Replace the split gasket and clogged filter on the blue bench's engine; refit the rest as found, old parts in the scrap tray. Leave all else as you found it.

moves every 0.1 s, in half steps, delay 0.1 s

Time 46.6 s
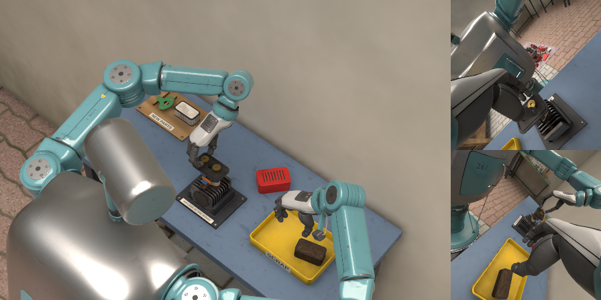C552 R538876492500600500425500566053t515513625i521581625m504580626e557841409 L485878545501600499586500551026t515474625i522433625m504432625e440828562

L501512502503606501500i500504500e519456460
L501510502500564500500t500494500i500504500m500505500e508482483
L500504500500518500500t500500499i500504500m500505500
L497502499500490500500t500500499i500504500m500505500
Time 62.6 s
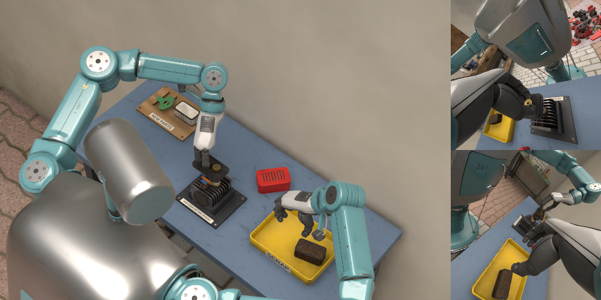C552 R538876492500600501425500566053t515513625i521581625m504580626e557841409 L484880545499600501492499600012t516469624i520442625m504441626e414828576

L503500501500382500500e407456502
L503500501500386500500
L501498502502392499500e444410463
L501500502501402497500
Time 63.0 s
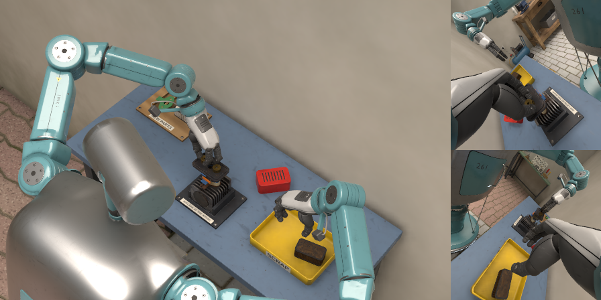C552 R538876492500600501425499566053t515513625i521581625m504580626e557841409 L485880544499600500420500560012t516469624i520443625m503442626e398815574

L503500501502410499500e507364403
L501498502502426499500
L499498503500442500500e539400389
L498500504500454500500e528442423
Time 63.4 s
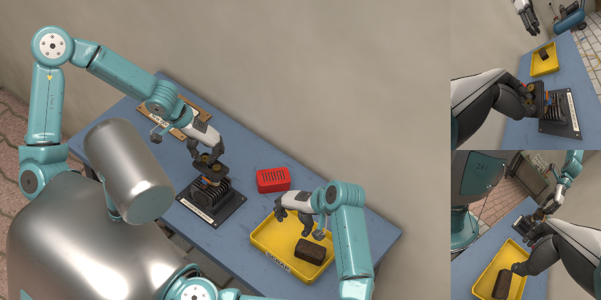C552 R538876492500600501425500566053t515513625i521581625m504580626e557841409 L485880544500600500400500504012t516469624i520443625m503442625e402791553

L498500504501456502500t500481494e521468449
L499498503501456502500e516482467
L499500503500448500500e514494488
L499500503500424500500e521512513
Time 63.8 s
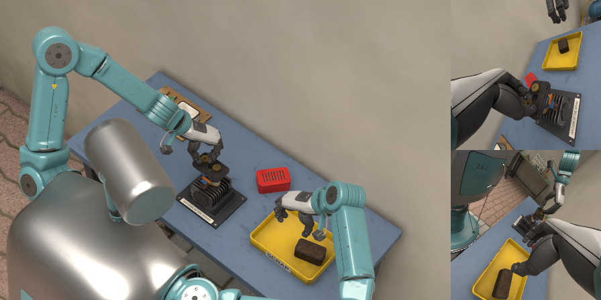C552 R538876492500600501425500566053t515513625i521581625m504580626e557841409 L486880544500600500404500472012t516469624i521442625m503441626e406786545

L501500504500398500500e542526527
L501500504500386500500e565540531
L498498504501382502500e582554532
L498500504501382502500e591572535
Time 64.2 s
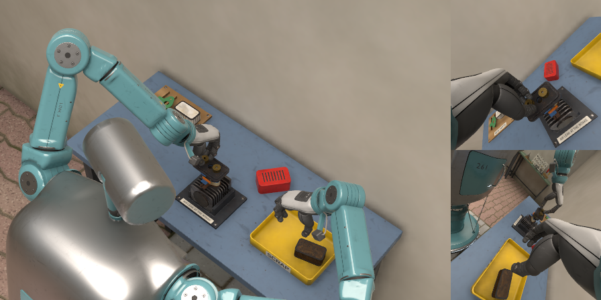C552 R538876492500600501425500566053t515513625i521581625m504580626e557841409 L486879545501600499447500415012t516469624i521442625m503441625e418794551

L498500504500382500500e590568519
L497500502501382502500
L496500501501382502500e569520463
L496498501501382502500t499482494m501509496
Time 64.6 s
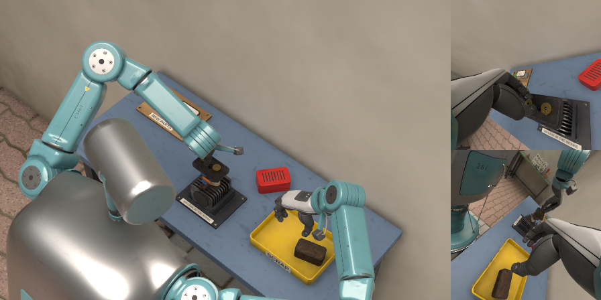C552 R538876492500600501425500566053t515513625i521581625m504580626e557841409 L486879546500600499521499402012t516469624i520443625m503441625e432803552

L496496501500394500500
L497494499500436500500
L497492499
L499486498
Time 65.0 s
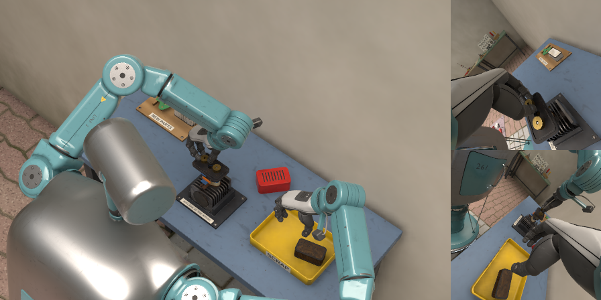C552 R538876492500600501425500566053t515513625i521581625m504580626e557841409 L485879546500600500580500440012t515469624i520443625m503441626e441807547

L500482500500500500500
L500480500e494486492
L499482503
L500488500
